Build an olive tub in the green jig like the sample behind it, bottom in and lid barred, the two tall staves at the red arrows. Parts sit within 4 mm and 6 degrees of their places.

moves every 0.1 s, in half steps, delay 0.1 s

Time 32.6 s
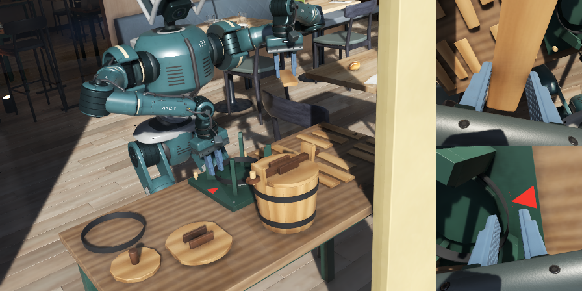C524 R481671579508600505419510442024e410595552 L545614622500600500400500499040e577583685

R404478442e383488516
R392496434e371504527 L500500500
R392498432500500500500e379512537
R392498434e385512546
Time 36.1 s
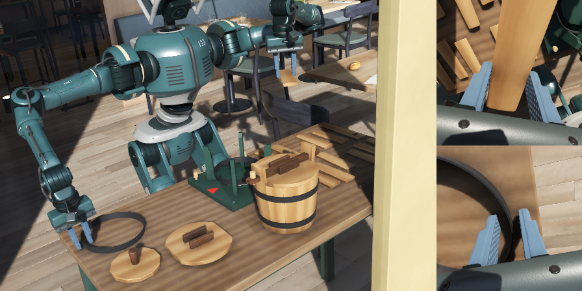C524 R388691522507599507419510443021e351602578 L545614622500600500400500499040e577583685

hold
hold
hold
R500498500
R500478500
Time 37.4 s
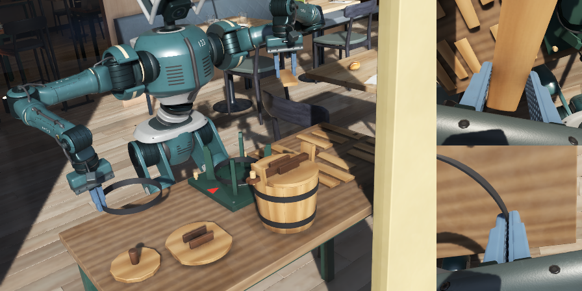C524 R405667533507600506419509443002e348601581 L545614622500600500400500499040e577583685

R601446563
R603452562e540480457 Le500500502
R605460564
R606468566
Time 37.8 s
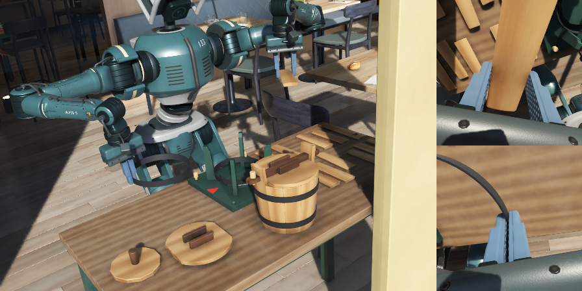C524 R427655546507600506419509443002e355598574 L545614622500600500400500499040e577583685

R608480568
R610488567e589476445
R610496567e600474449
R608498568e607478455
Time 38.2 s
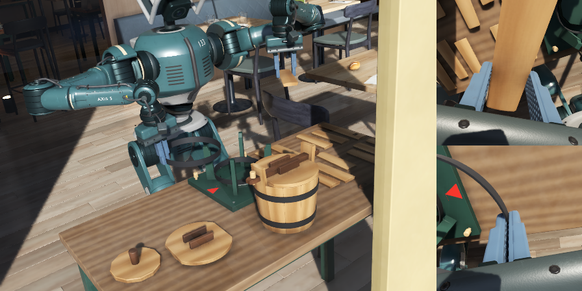C524 R450651560507600506419509443002e372593562 L545614622500600500400500499040e577583685

R608500568e617482464
R603504562e617488474
R591510555e607494484
R560522535e568502492
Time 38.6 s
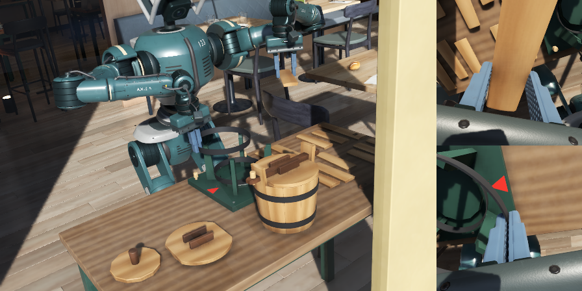C524 R473651575507600506419509443002e396589554 L545614622500600500400500499040e577583685

R530534516
R509526504
R502510500500500498500
hold
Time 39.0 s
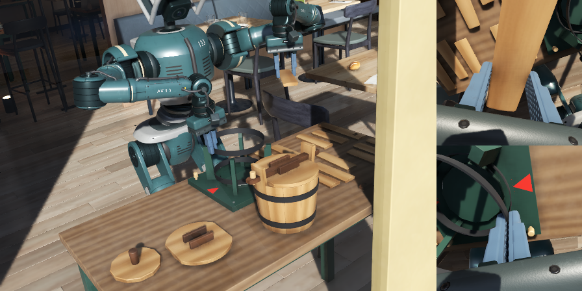C524 R481656580507600506419509443002e407590553 L545614622500600500400500499040e577583685

R500498500
hold
hold
R500510500
R500520500
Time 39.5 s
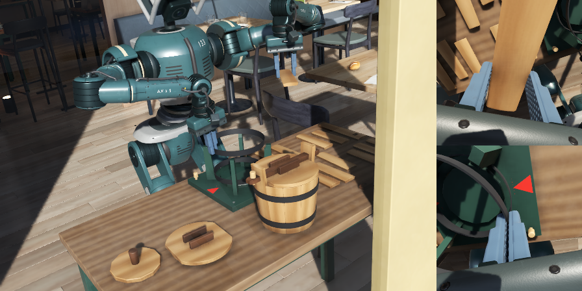C524 R481656580508600506419510442002e407590553 L545614622500600500400500499040e577583685

R500520500
R500514500500500500516
hold
R500502500
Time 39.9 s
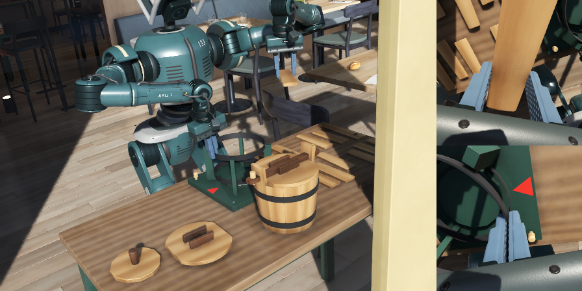C524 R481660580507600506419509443006e407592552 L545614622500600500400500499040e577583685

hold
R500496500 L500500500498502500500
R498476500 L498506500495506503500
R498452500502498500512 L495514503489512506500
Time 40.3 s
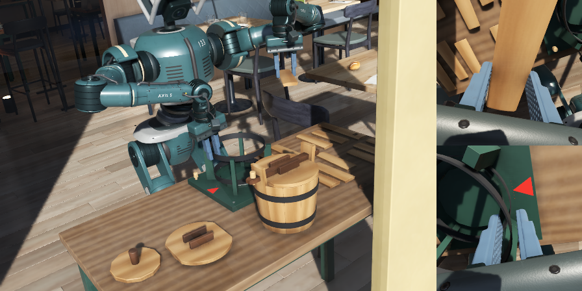C524 R481660580508600506419510443018e407592552 L545614622500600499400500500040e577583686

R509424506507496494500 L489522506484520510500
R528406517516492489500 L485528507478526513500
R559406537530484477500e511484502 L482536510470532514500
R587416557542478467500e528506498 L480542510464536516500
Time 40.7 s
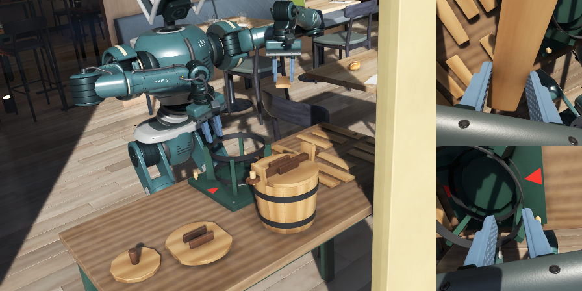C524 R485643582513598515422520440030e405588553 L543619623492599486401494516040e579588693

R602422567546476458500e538526496 L480544510462538514500
R604422568548476455500e546536497 L480542510460536512500
R599422563544478454500 L482536510463532510500
R592428559540482457500 L486528509469526506500
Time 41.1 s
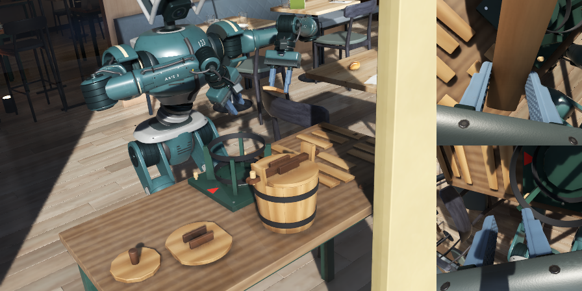C524 R506626596535580549445560442030e413591553 L538629626476590463410494544040e578597711

R572442544532486465500 L489522504474520503500
R549458531521492475500 L491516504480514502500
R526478517511496485500 L495508503490508502500
hold
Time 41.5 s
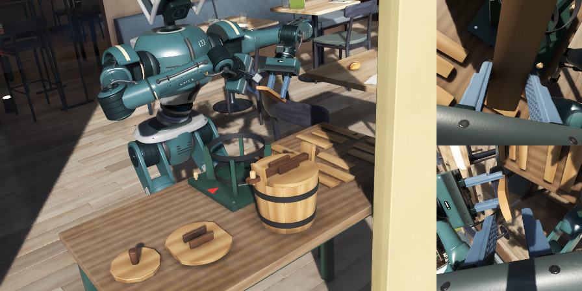C524 R520614604545559567466581452030e423599553 L536633627469582452417501556040e575600723

hold
hold
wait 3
R498502500
hold
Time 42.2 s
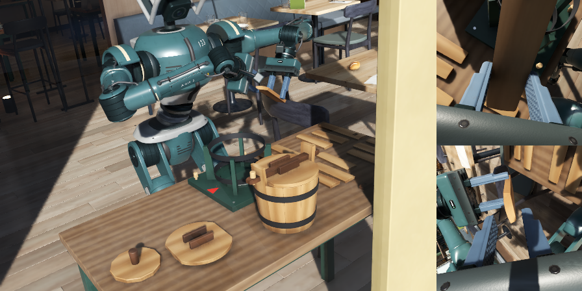C524 R520614605546558568467582453030e424600553 L536633627468582452417500556040e575600724

hold
hold
R508508509
R516518519502500502492
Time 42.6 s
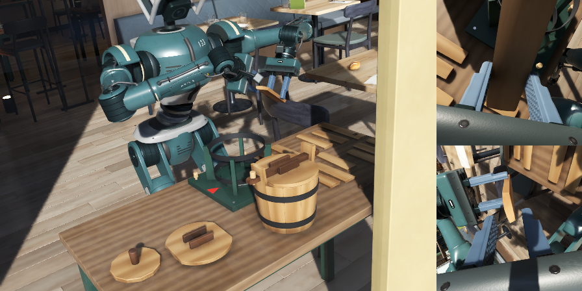C524 R520615605546558567467582453030e423600553 L536633627468582452417500556040e575600724

R522526528
R523528532e528502506
R521524532
R515518525500498500478
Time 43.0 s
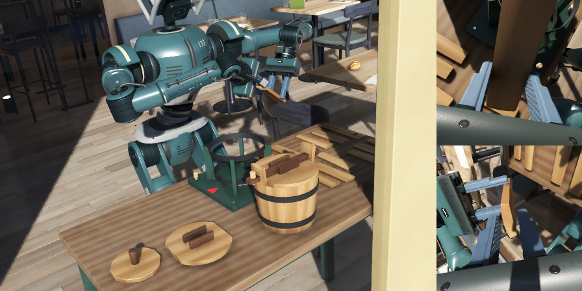C524 R525620611545557568466582453022e428602554 L536633627468582452417500556040e575601724

R509512514
R503506505500500500500
R500502502
L498498498498500500512
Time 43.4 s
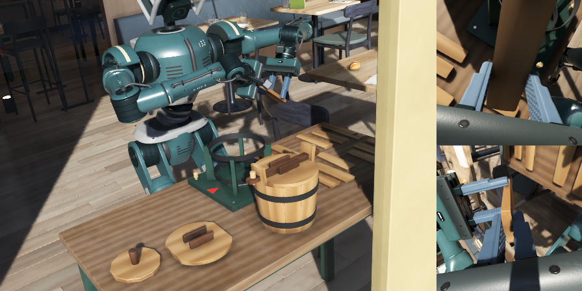C524 R526622613545557569467582453011e431603555 L536633627468582453417500556040e575601724

hold
L500500500500500500500
hold
L500498502
L506484509
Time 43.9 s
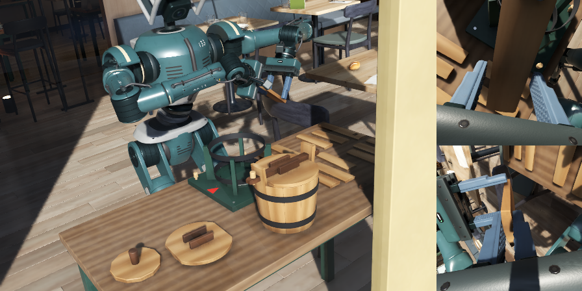C524 R527622614545557568467582453011e431603555 L536633627468582452417501556052e575601724

R498498500498500498500 L515464521
R487494499489494496500 L526440536
R473488495476488495500 L530430545504496501500
R456480493462478492500 L516464540519478504500
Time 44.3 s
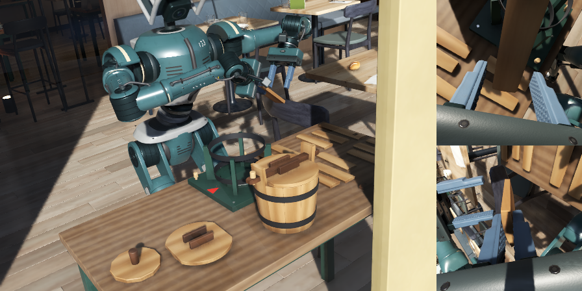C524 R525621613544560566469580448011e430602555 L540624633468582452417501556052e573599728

R441474492449470490500 L497514527536458507500
R433474491441462492500 L480564510544442507500
R429474494438456495500e488422509 L469592498546436505500e529500433
R430478496438452498500 L464606493545432501500
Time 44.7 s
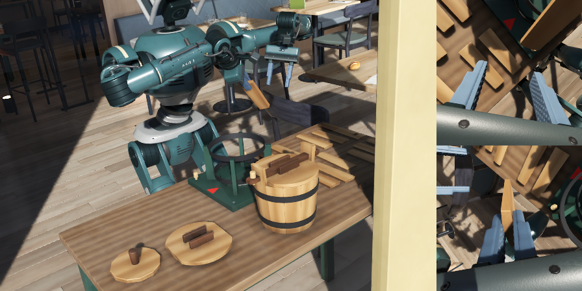C524 R512616612535580548491554417011e426590555 L538629637478591466404485524052e574599726

R430482496441450502500 L463604491542430497500
R433488500444448507500 L462604492540428494500
R435492501445446511500 L464602493537428490500
R437496503450448514500 L470604494528438488500
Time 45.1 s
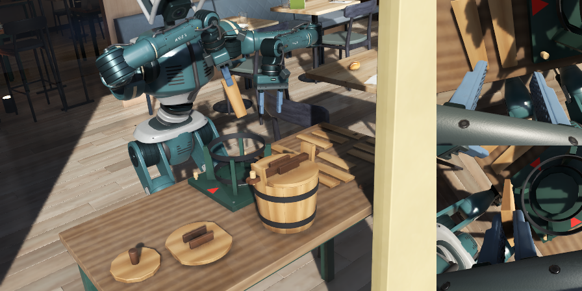C524 R497612611520596520525515404011e426576558 L531652635492599488405489470052e579602705

R444500504456452515500 L477600497520452490500
R456502503466462515500 L485582499511470494500e493536458
R470502502478472513500 L494558499e494522483
R484502501489486506500 L500530500
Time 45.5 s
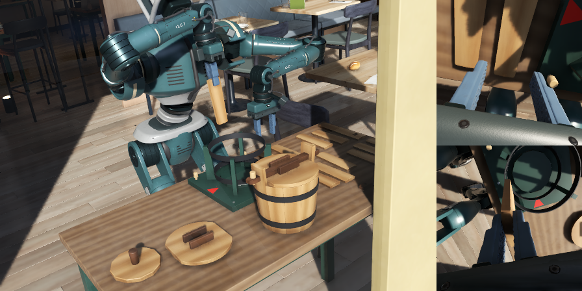C524 R487612612507600495554492416011e429568562 L527671634500600500419500442052e578611688

L500510500500500500500
hold
hold
hold
hold
